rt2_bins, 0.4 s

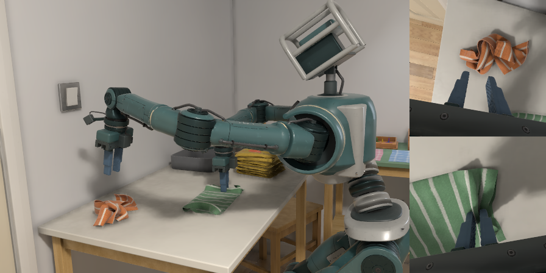R 383 5 794, 1 -1 -100, 6 -100 1, 9. L 579 365 940, 20 1 -98, 0 -100 -1, 29. Base. Camera -162 1244 1237, 44 -88 -19, -90 -44 -4

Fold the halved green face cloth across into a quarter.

0 128 129 129 127 127 128 245 128 128 128 128 128 128 187 128 128 128
